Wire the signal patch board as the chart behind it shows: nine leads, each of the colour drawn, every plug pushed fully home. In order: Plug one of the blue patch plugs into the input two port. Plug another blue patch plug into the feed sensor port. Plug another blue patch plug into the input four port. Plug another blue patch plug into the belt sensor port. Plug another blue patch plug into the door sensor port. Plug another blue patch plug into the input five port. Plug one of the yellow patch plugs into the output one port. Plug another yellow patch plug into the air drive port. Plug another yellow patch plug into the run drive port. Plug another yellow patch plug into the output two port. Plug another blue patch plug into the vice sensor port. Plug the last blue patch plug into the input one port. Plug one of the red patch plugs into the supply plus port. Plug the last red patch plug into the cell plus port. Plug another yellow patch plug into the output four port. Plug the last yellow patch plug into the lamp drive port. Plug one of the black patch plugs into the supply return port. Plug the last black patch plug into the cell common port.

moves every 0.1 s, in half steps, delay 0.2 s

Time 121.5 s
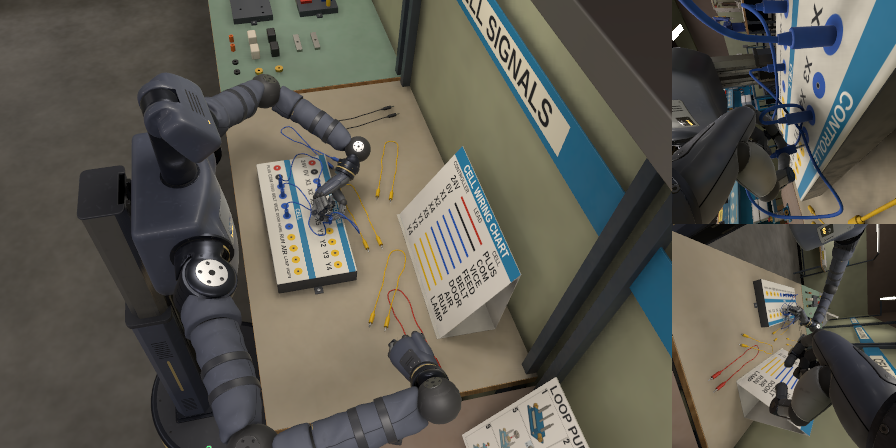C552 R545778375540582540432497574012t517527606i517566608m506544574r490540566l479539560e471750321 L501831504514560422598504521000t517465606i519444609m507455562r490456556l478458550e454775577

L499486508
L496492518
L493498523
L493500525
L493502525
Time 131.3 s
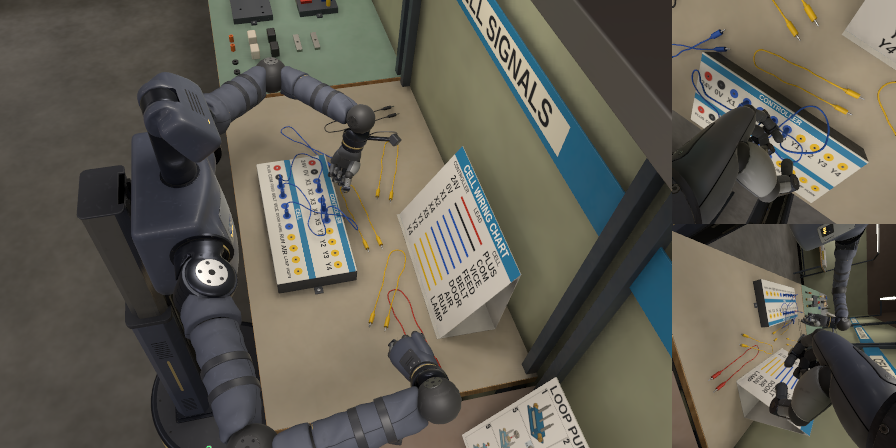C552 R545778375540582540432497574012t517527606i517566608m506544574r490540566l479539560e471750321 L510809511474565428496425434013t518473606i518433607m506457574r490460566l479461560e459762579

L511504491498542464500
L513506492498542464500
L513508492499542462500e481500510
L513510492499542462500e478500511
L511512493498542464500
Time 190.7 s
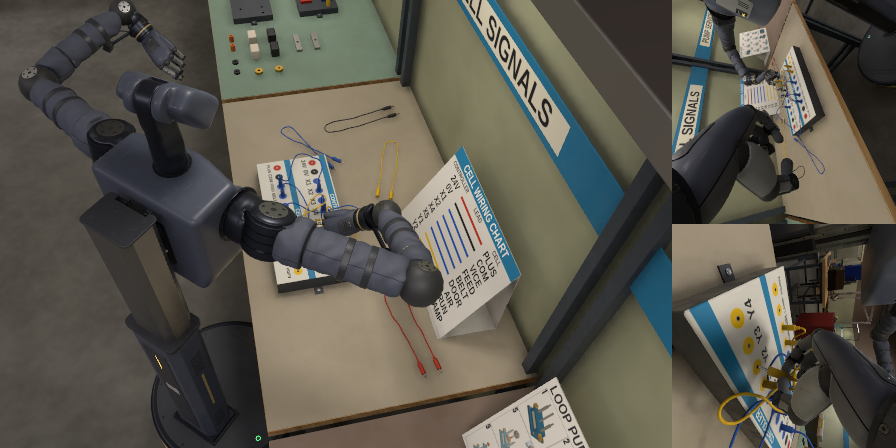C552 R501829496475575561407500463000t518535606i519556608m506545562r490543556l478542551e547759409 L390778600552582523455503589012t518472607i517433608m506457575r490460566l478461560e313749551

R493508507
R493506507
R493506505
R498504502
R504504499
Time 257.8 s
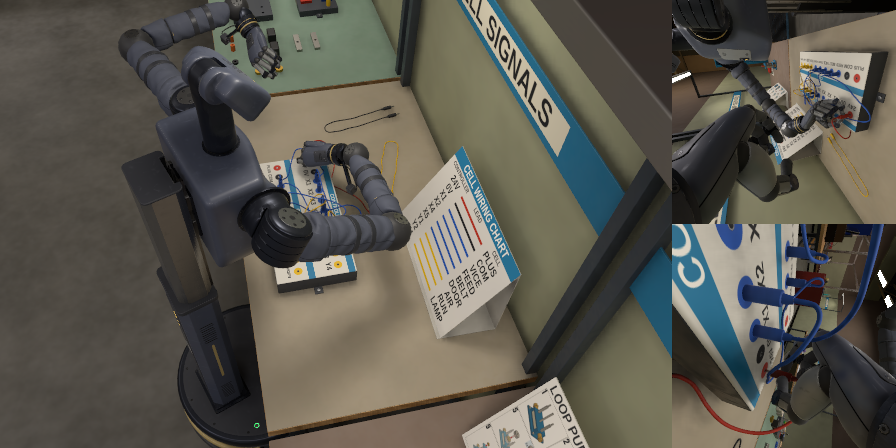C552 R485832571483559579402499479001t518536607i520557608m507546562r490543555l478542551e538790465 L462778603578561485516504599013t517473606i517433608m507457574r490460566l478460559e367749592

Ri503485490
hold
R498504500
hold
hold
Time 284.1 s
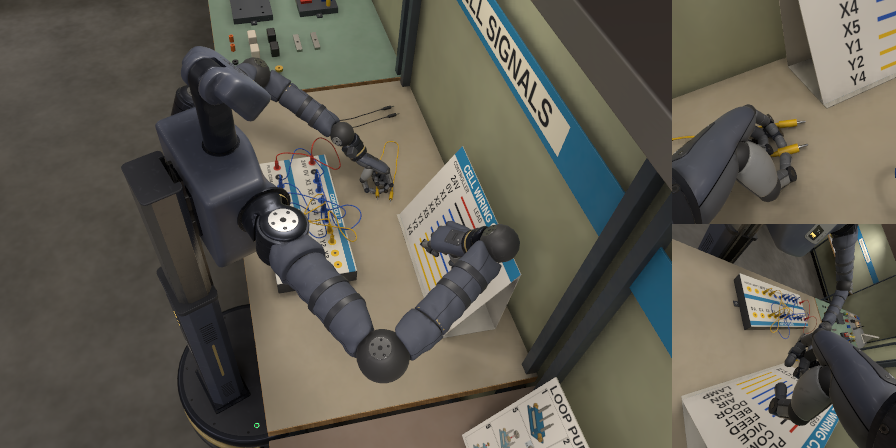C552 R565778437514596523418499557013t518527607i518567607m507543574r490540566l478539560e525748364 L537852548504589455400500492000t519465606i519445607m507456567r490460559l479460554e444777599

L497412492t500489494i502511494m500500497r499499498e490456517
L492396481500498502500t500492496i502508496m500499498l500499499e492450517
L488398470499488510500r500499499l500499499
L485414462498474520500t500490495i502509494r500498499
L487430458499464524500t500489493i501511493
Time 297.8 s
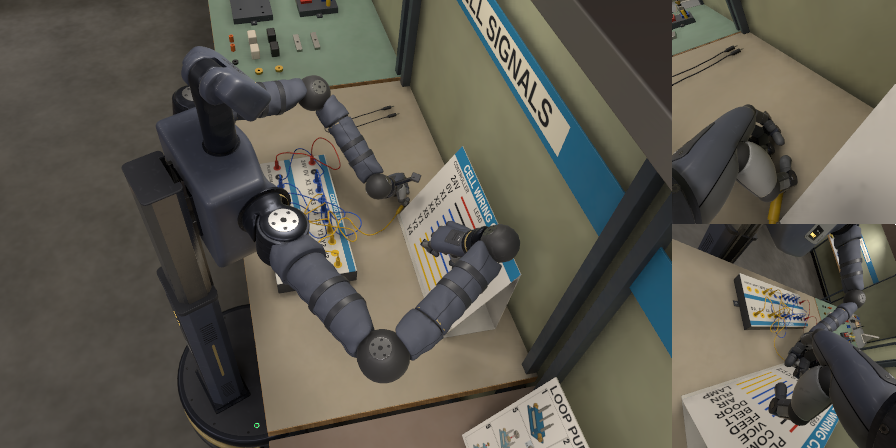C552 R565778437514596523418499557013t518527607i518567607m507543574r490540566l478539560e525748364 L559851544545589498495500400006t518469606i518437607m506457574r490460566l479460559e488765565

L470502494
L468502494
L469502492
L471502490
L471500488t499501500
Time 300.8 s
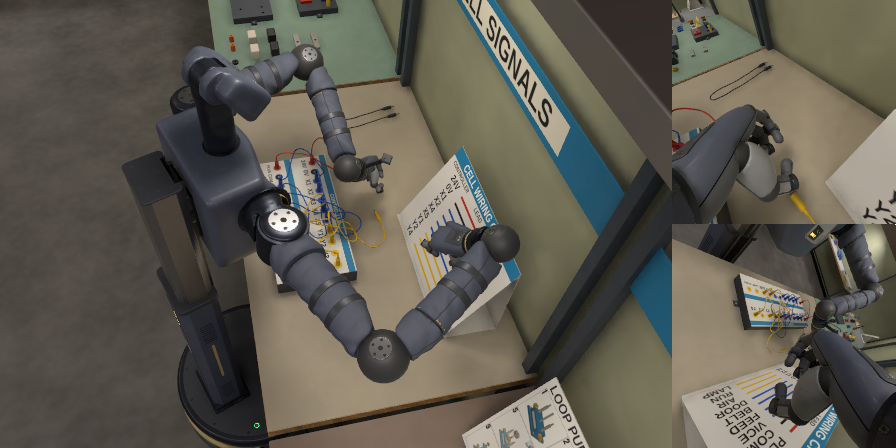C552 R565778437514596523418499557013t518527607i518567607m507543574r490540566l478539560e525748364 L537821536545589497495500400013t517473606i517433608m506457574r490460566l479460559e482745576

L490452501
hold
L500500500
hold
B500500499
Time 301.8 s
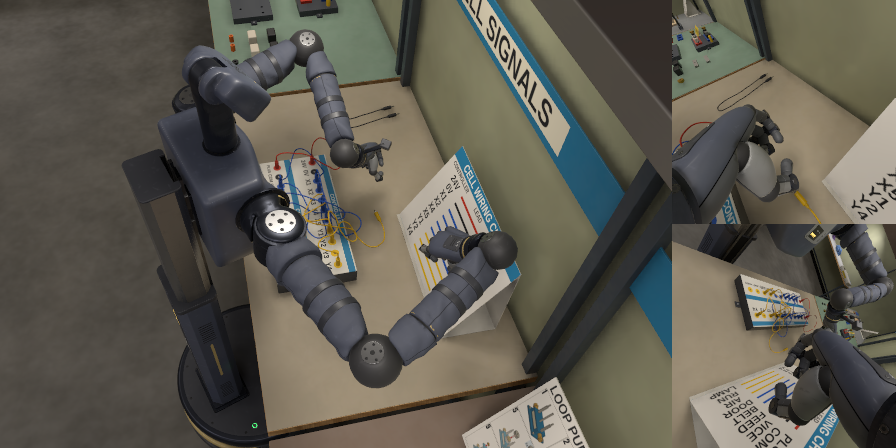C552 R563778428516596521422499563013t518527607i518567607m507543574r490540566l478539560e517748358 L539810530545589494488499401013t517473606i517433608m506457574r490460566l479460559e488739575

R499500496 L500498496 B500500434
B500500437
B500500445
L500500504 B500500458
B501500474
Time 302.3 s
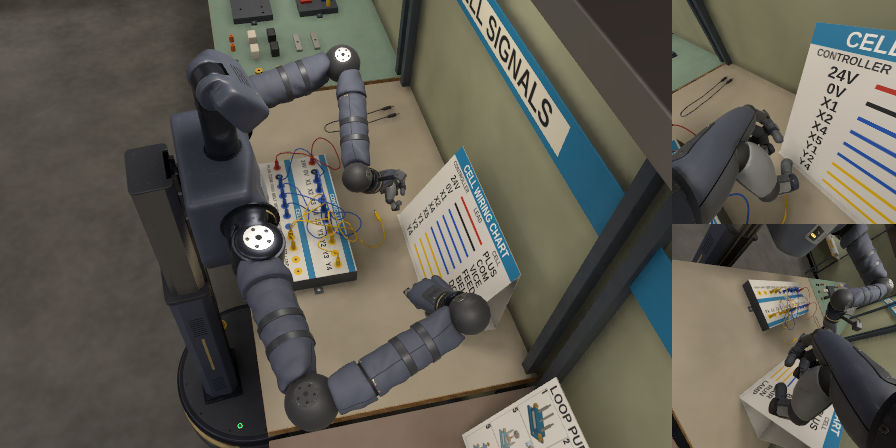C552 R549778398521596518439499579013t518527607i518567607m507543574r490540566l478539560e489748340 L550810502542589484466500406013t517473606i517433608m506457574r490460566l479460559e511739558

R501498504
R503498506 L499500506
hold
L500500502
hold
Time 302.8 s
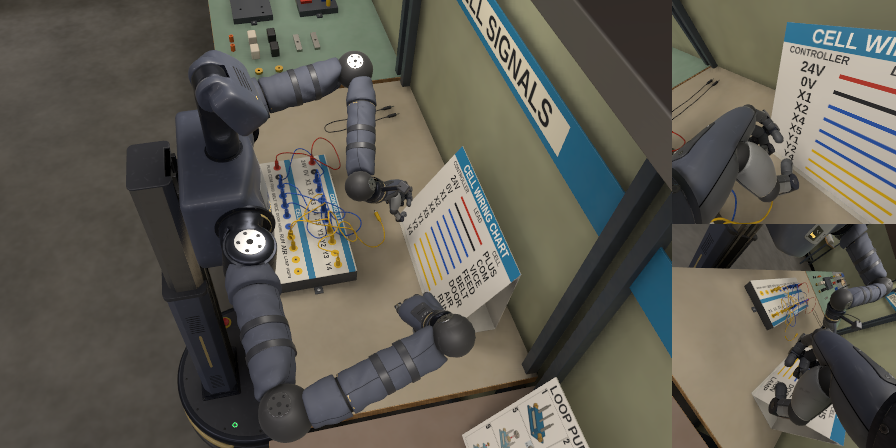C552 R546778393521596516443499582013t518527607i518567607m507543574r490540566l478539560e483748338 L552810498542589482461500408013t517473606i517433608m506457574r490460566l479460559e515739555

hold
hold
R500500502
hold
hold
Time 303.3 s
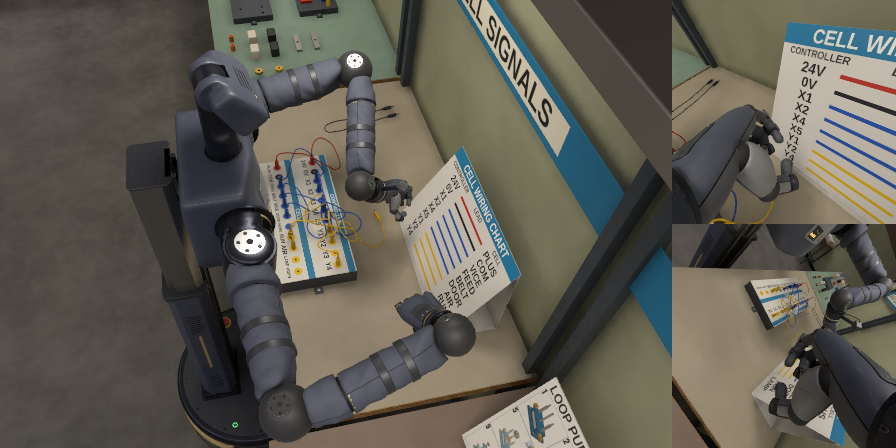C552 R546778393521596517443499582013t518527607i518567607m507543574r490540566l478539560e483748338 L552810497542589482461500408013t517473606i517433608m506457574r490460566l479460559e515739555

L498494502500488500500
L496488503500474500500
L495488505500464500500
L493490509500456500500e510498469
L490494513500450500500e509480461
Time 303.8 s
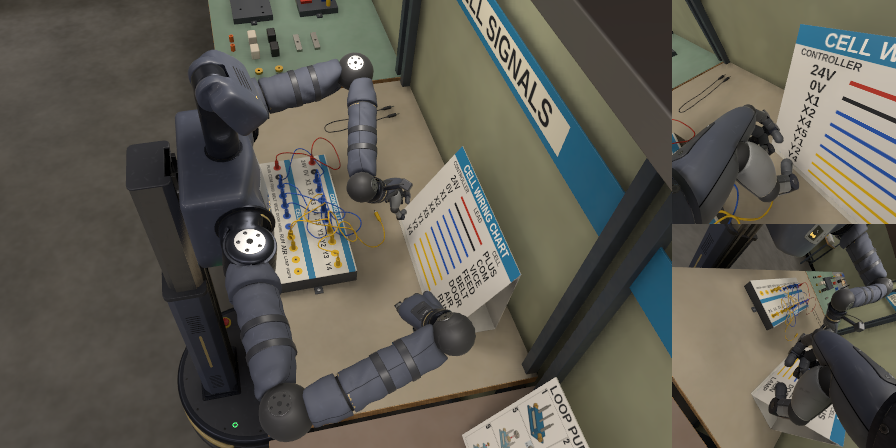C552 R546778393521596516443499582013t518527607i518567607m507543574r490540566l478539560e483748338 L551808499544589489477500403013t517473606i517433608m506457574r490460566l479460559e516739552

L490494517500448500500e505466456
L490496519502446500500e503466460
L490498519502446502500e503472462
L490500519500446502500e502480470
L490502519500446500500e502496480
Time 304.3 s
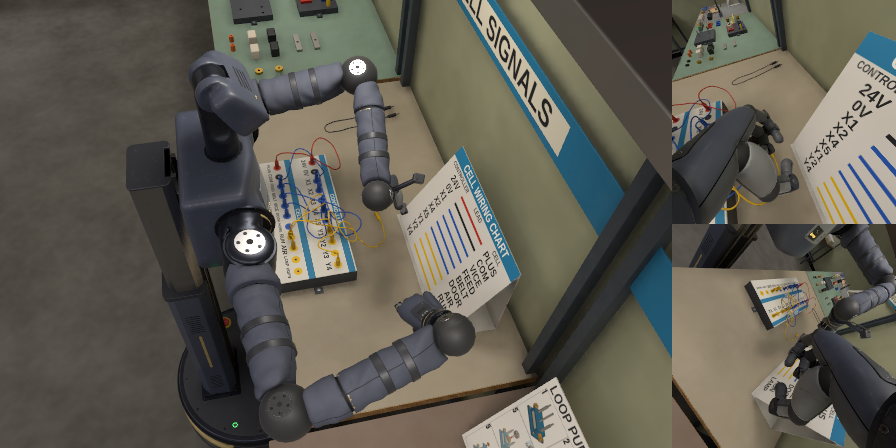C552 R546778393521596517443499582013t518527607i518567607m507543574r490540566l478539560e483748338 L548807504544589512526500404013t517473606i517433608m506457574r490460566l479460559e517732541

L489506521500446500500e502498484
L489508521500446500500e501500490
L491512521500448500500e502512498
L491518521500448500500
L491526521500446500500
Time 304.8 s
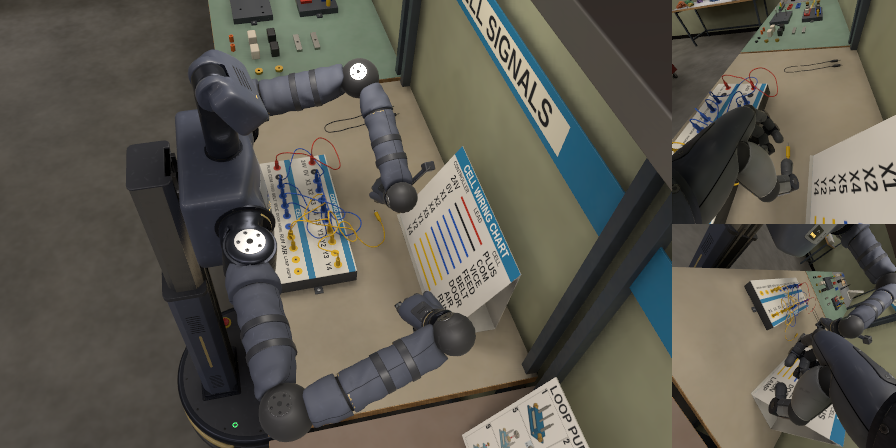C552 R546778393521596516443499582013t518527607i518567607m507543574r490540566l478539560e483748338 L545809510533589532570500429013t517473606i517433608m506457574r490460566l479460559e518732537

L491534521500446500500
L493550521500446500500
L494566519498448500500
L494582515498458500500
L497590512500470500500
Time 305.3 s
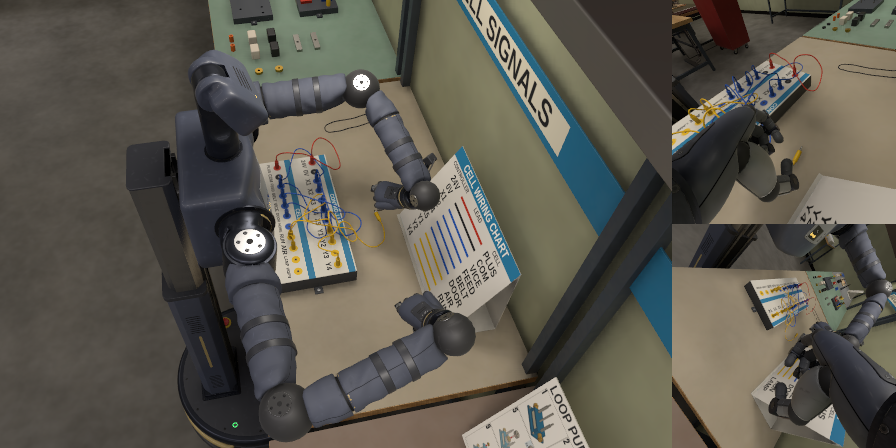C552 R546778393521596517443499582013t518527607i518567607m507543574r490540566l478539560e483748338 L542820516512589544596500473013t517473606i517433608m506457574r490460566l479460559e519745540

L497582506500484500500
L498562502
L500532500
L500510500
hold
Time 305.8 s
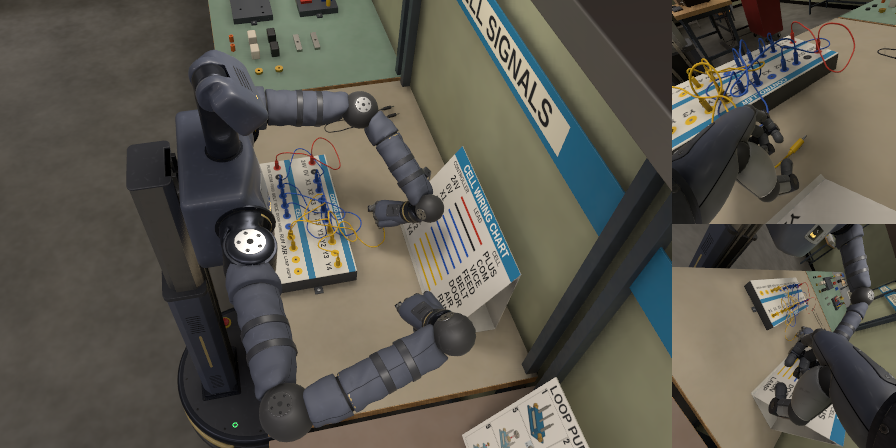C552 R546778393521596517443499582013t518527607i518567607m507543574r490540566l478539560e483748338 L542839517506589545599500487013t517473606i517433608m506457574r490460566l479460559e519758538

hold
L491510511500498500500
L481520522
L476530527500498500500
L479536524498496500500
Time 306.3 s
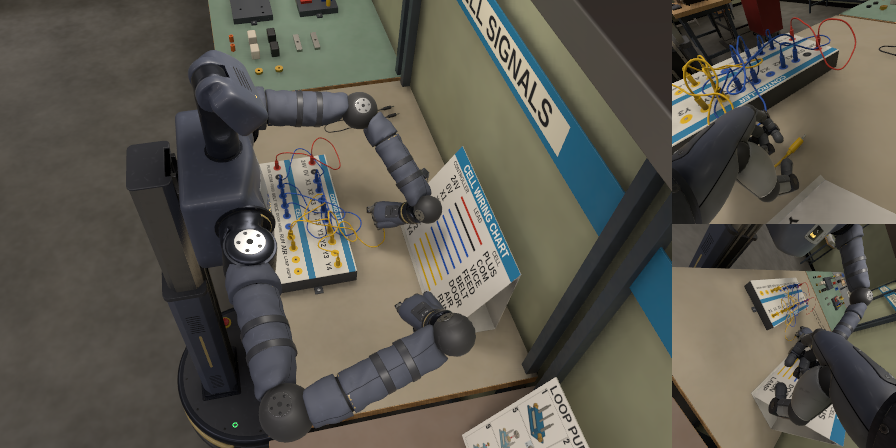C552 R546778393521596517443499582013t518527607i518567607m507543574r490540566l478539560e483748338 L540841520506589545599500488013t517473606i517433608m506457574r490460566l479460559e518759541

L486538516
L493534507
L498528502
L500520500
L498512500
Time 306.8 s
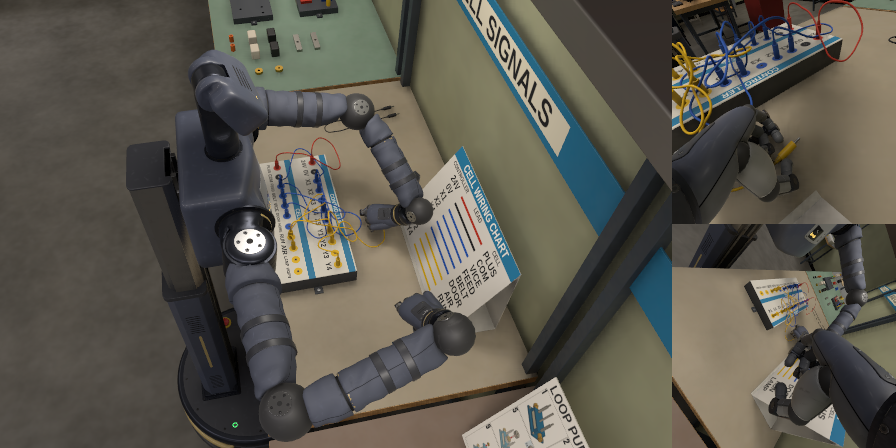C552 R546778393521596517443499582013t518527607i518567607m507543574r490540566l478539560e483748338 L536851523505589545599500490013t517473606i517433608m506457574r490460566l479460559e517764543

L498504500500500500500
hold
L500504500i500500501
Lt499496501i500503501
Li500504501
Lt499496500i500505500
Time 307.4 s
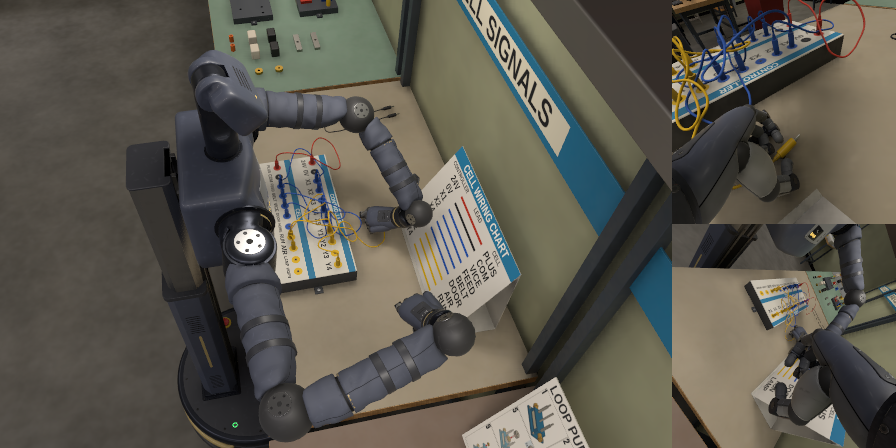C552 R546778393521596517443499582013t518527607i518567607m507543574r490540566l478539560e483748338 L536851523505589545599500490012t518472606i517434607m506457574r490460566l479460559e517765542

Lt500497500i501505500
Li501505500
Lt499498500i500505500
Lt499497500i500505500
Lt499497500i500505500
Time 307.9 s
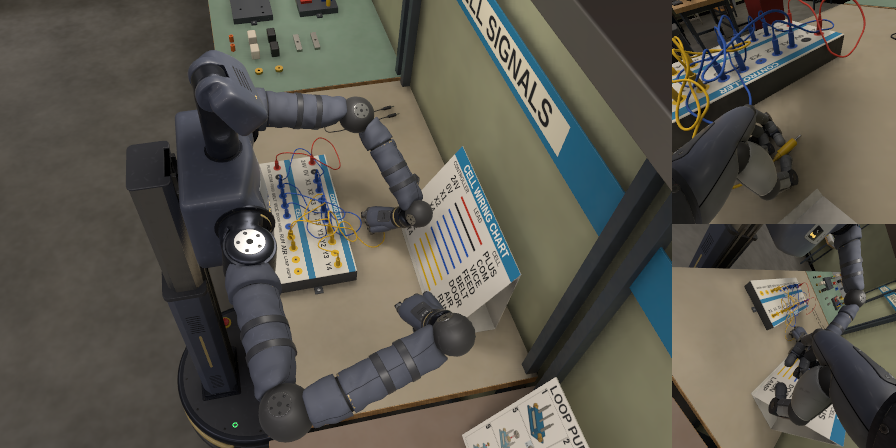C552 R546778393521596517443499582013t518527607i518567607m507543574r490540566l478539560e483748338 L536852523505589545599500490004t518468606i518441608m506457574r490460566l479460559e517765542

Lt500498499i501503499
Lt501491495i502508495m500500498r500500497l500500498
Lt501484491i503514490m500500497
Lt502483491i503515490m500500497r500500497l500500497
Lt502483492i503516490m500500497r500500497
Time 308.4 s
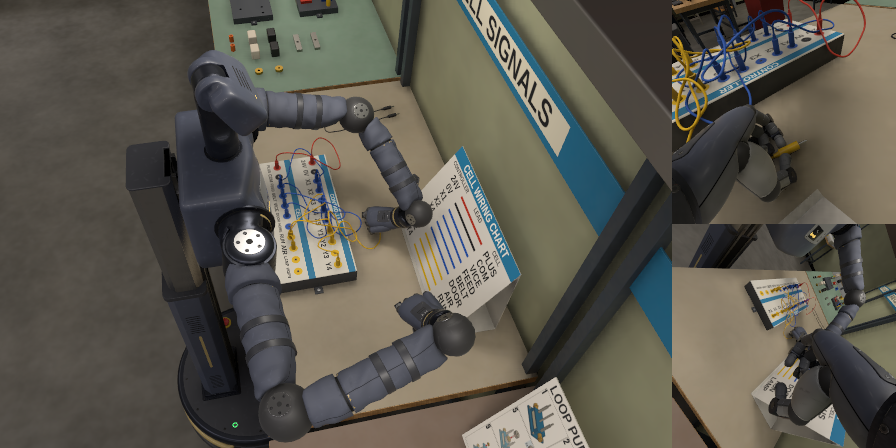C552 R546778393521596517443499582013t518527607i518567607m507543574r490540566l478539560e483748338 L536852523505589545599500490000t518465605i519444607m506457572r490460564l479460558e517765542

Lm500500497r500500497l501499498
Lm500500497r500500497l501499498
Lt503483491i504516490m500500497r500500497l500499498
hold
L500498500t503484491m500500497r500499497l500500498
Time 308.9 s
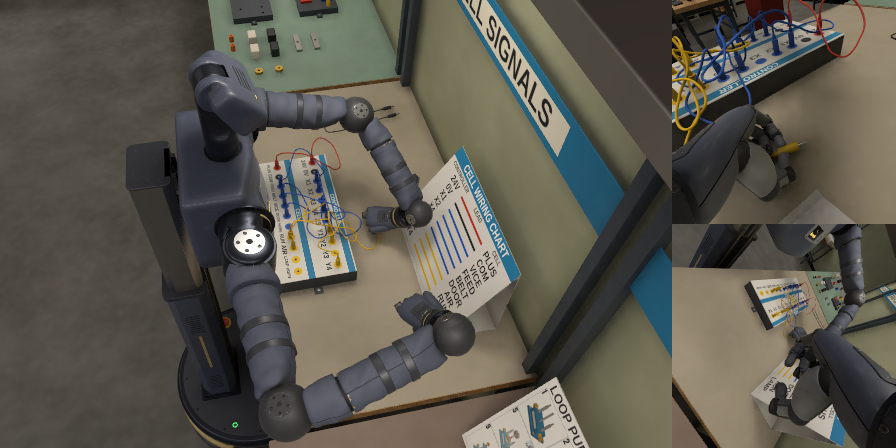C552 R546778393521596517443499582013t518527607i518567607m507543574r490540566l478539560e483748338 L536852523505589545599500490000t517464605i519444607m506457567r490460560l479459554e517765542

L500472500
L498438498t502486493i503514491m500499498l500499498
L491408493t502491496i502510494m500499498r499499498
L482390486498500502500t501495498i501506497m500499498l500499499
L467386474487502504500t501494497i501507496r500498499
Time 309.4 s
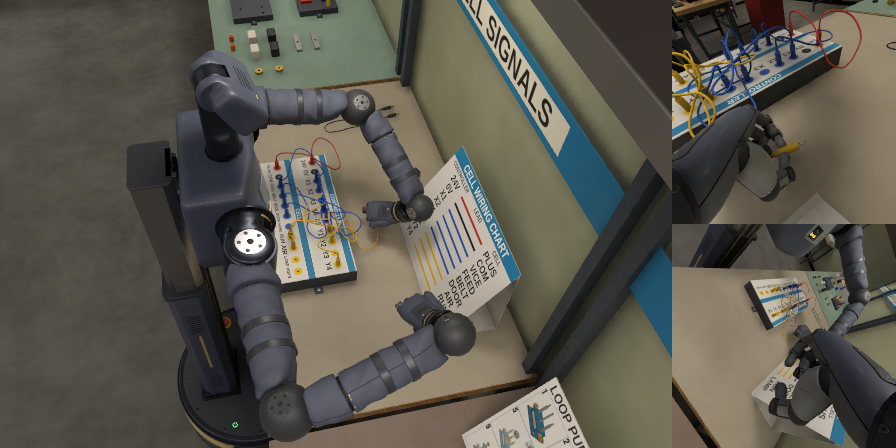C552 R547778393521596517443499582013t518527607i518567607m507543574r490540566l478539560e483748338 L535840523505589545599500490000t518465605i519444607m506456563r490459556l478458551e517757546

L452390464477504507500t502492496i502509495r500498500
L435406452467508510500t502490496i502510494
L423424442458510511500t502488495i503512493
L415448437454510512500t502487493i503513491
L415466435452510514500t502486492i503514490
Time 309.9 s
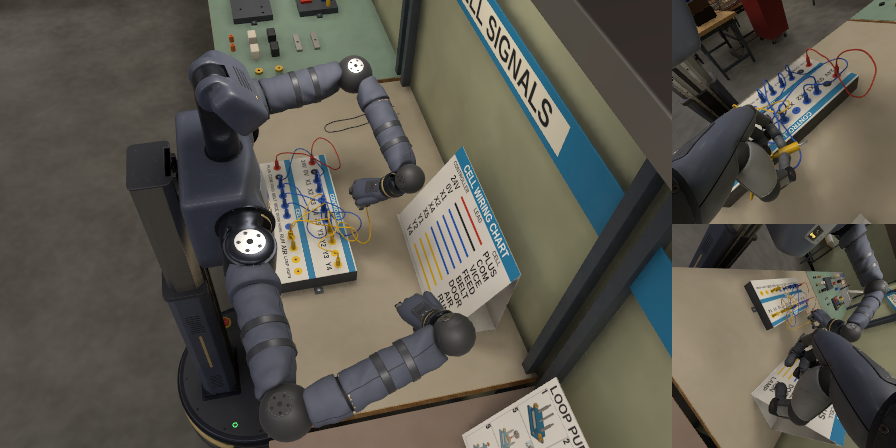C552 R546778393521596517443499582013t518527607i518567607m507543574r490540566l478539560e483748338 L521813510502598522599502483000t518465606i519444608m506455562r490457556l478458551e514741558

L416482433452510516500
L415494435452510514500t502484492i503516490
L417506435450510514500
L419516436450510514500
L421528436452510514500
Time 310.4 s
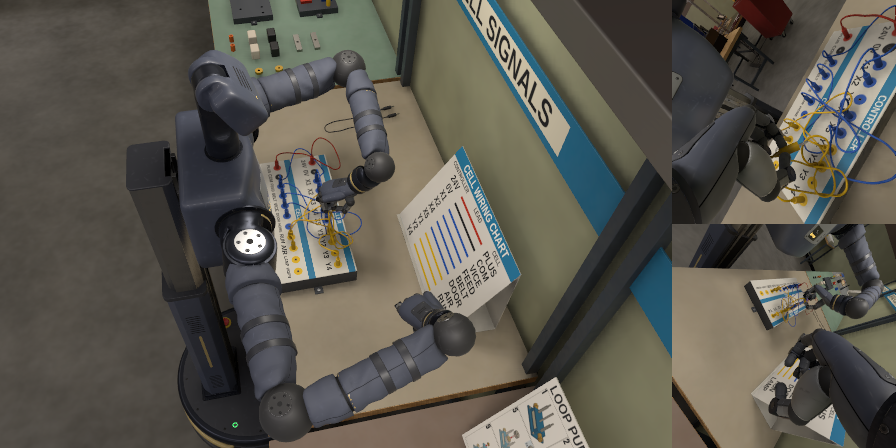C552 R546778393521596517443499582013t518527607i518567607m507543574r490540566l478539560e483748338 L497808491490597478596504471000t518465606i519444608m506455562r490457556l478458551e511748566

L423540438452510514500
L434558448454510512500
L449572459460508511500
L467566476475504507500
L485552490
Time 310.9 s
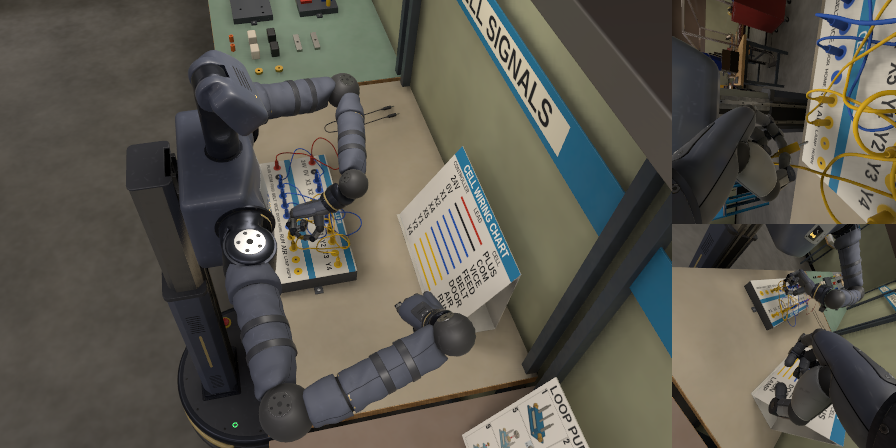C552 R546778393521596517443499582013t518527607i518567607m507543574r490540566l478539560e483748338 L478820475475578443592501462000t518464606i519444608m506455562r490457556l478458551e507771567

L495534495498500500500
L496520498t503489495i502512492
Lt502494498i501508495r500500499
L500504500
hold
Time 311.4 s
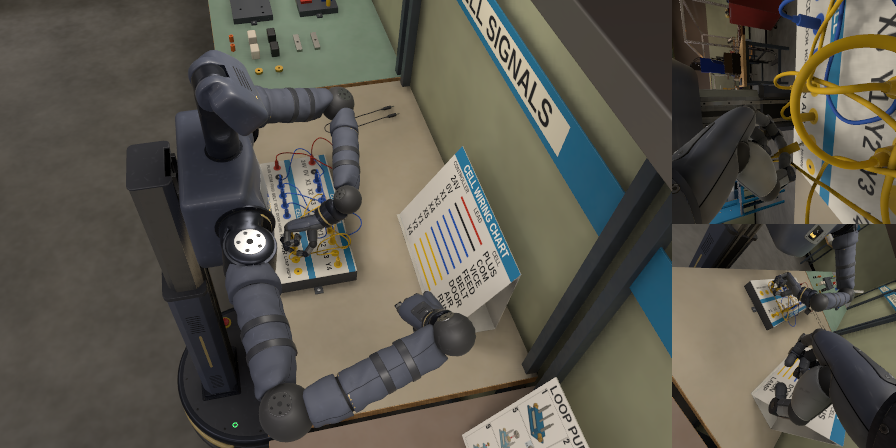C552 R546778393521596517443499582013t518527607i518567607m507543574r490540566l478539560e483748338 L476829473474575440592500461000t518465606i519444608m506455562r490457556l478458551e505777566

Lt500492496
hold
hold
L500502498
L500504496
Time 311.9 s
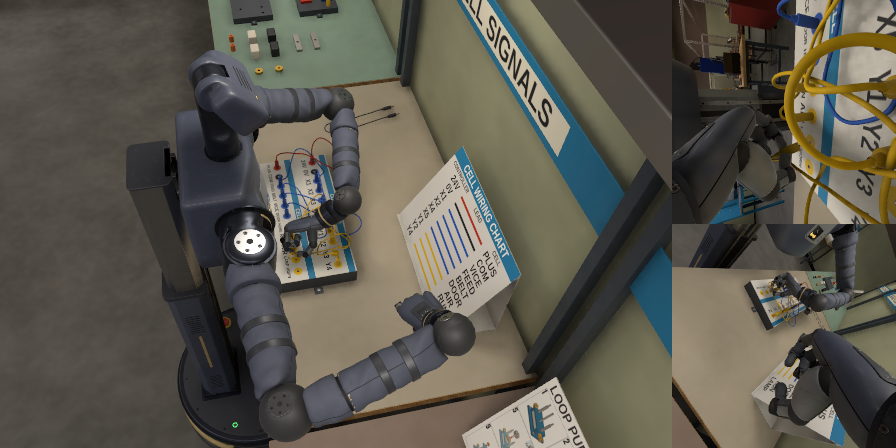C552 R546778393521596517443499582013t518527607i518567607m507543574r490540566l478539560e483748338 L476829473474576440592500461000t518465606i519444608m506455562r490457555l478458551e505777566

L497506496
L493508495
L491506495
L493506495
L493506495
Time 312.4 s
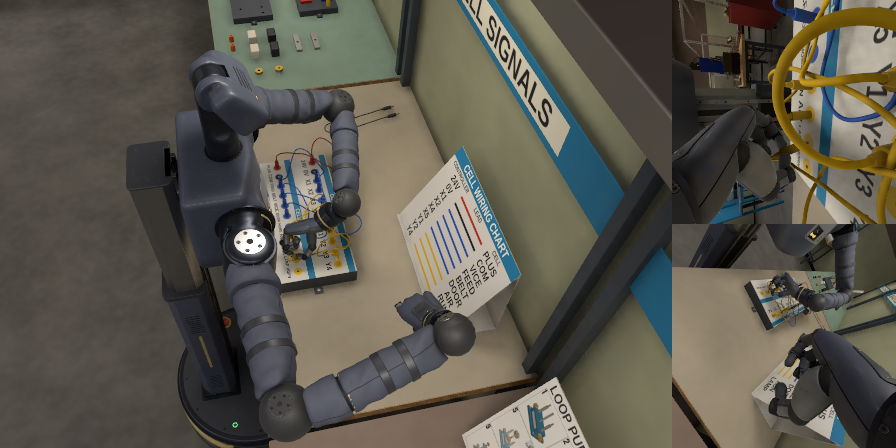C552 R546778393521596517443499582013t518527607i518567607m507543574r490540566l478539560e483748338 L475831472474576440592500461000t518465606i519444608m506455562r490457555l478458551e505778565

L495506495
L500504498
L506504501498500502500
L505502505487500504500
L505500509477500507500t501491496i502509495
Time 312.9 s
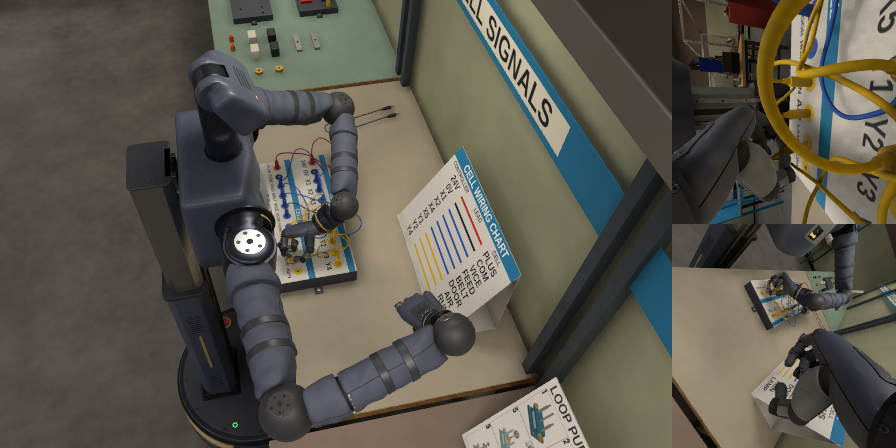C552 R546778393521596517443499582013t518527607i518567607m507543574r490540566l478539560e483748338 L474832471474575439592501461000t518465606i519444608m506455562r490457555l478458551e505779564

L503498510472500511500t501492497i502508496
L504498513472500511500t501490495i501510494
L506500513483500506500t501489494i500512492
L504500513t502487493i502513491
L506502513t502489494i501512492
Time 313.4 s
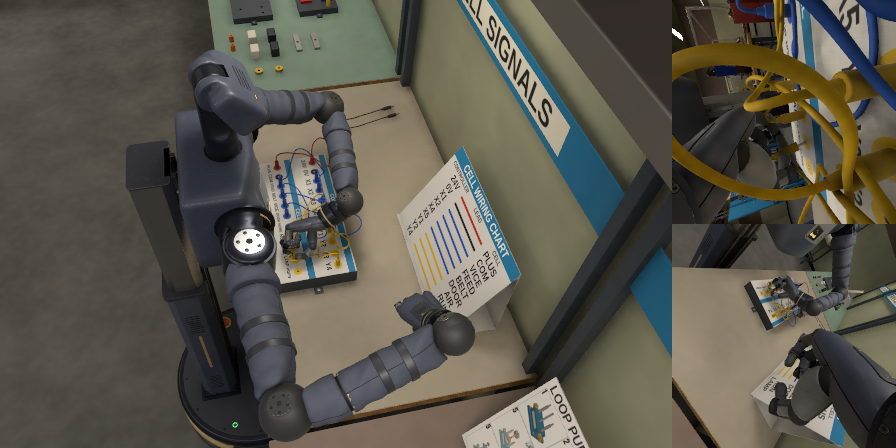C552 R546778393521596517443499582013t518527607i518567607m507543574r490540566l478539560e483748338 L475831473469558425592500461000t517464606i520444609m506455562r490457555l478458551e497785572

L507502511t503488493i501514491
L503504506t502492496i502510494
L502504502t502491496
L502504500t502489495i502512493
L500504500t503487493i503514491
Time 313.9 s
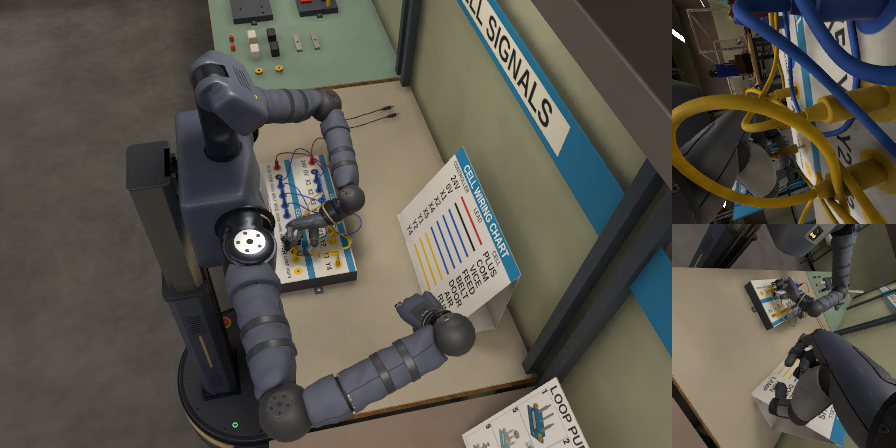C552 R546778393521596517443499582013t518527607i518567607m507543574r490540566l478539560e483748338 L476831475469558425592500461000t516464606i518444609m506455562r490457555l478458551e496784574

L502504500500500500500t503486492i501516490
Lt503484491i498517489
Lt503483490i502518488
L498500498t503487493i502515491
Lt503484490i503517488
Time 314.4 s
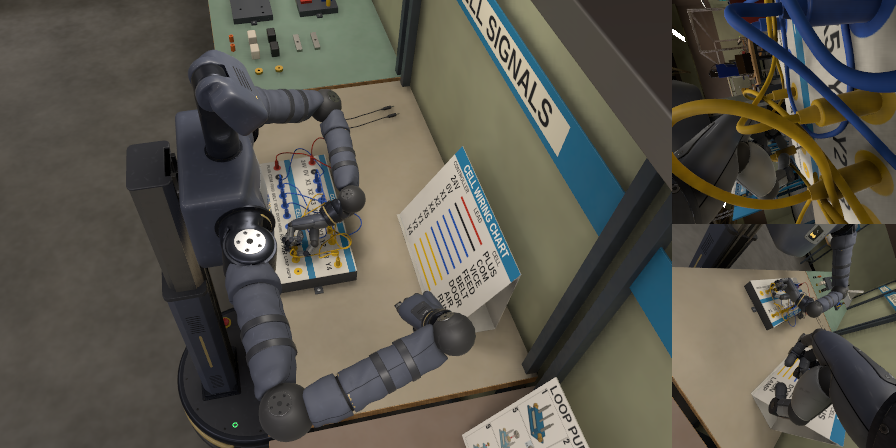C552 R546778393521596516443499582013t518527607i518567607m507543574r490540566l478539560e483748338 L476832475468558425592500461000t516465607i519443610m506455562r490457555l478458551e496784573

L500506500502500502500t504479486i504522484r500500501
L500514502504500502500t504477485i504523483
L500516502504500502500t504479486i504521484
L502518500503500504500t505478485i505523482
L502516500505500505500
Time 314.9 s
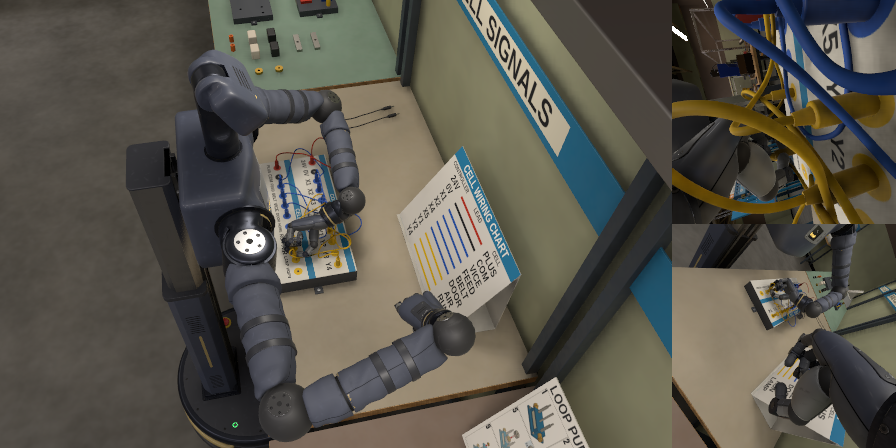C552 R546778393521596517443499582013t518527607i518567607m507543574r490540566l478539560e483748338 L476833476468559426592502461000t515464606i518444610m506455562r490457556l478458551e496785573

L502518500507500505500
L502518502505500505500
L501516504505500505500
L504516502506500503500
L504516500504500502500
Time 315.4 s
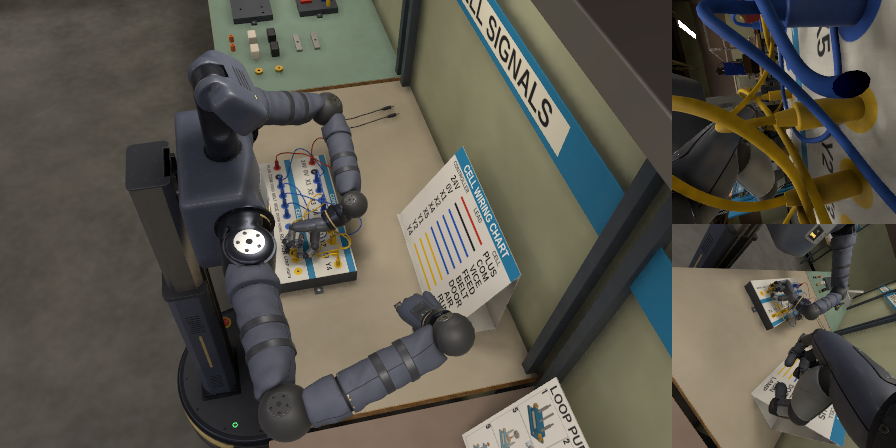C552 R546778393521596517443499582013t518527607i518567607m507543574r490540566l478539560e483748338 L476835476465561429592508461000t513463606i518443610m506455562r490457556l478458551e497786571

L503516504498500498500
L503512506493500495500
L501510504491500491500
L502512500491500491500
L502512500497500496500
